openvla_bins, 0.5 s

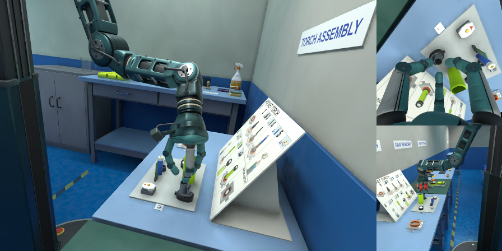R -9 121 528, -9 95 31, -15 -32 93, 29, tips 0 -23 152, 20 11 152, -20 11 153. Base. Camera 361, 11 -94 -31

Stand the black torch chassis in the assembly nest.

129 133 126 129 121 129 52 128 128 128 128 128 128 128 128 128 128 128 128
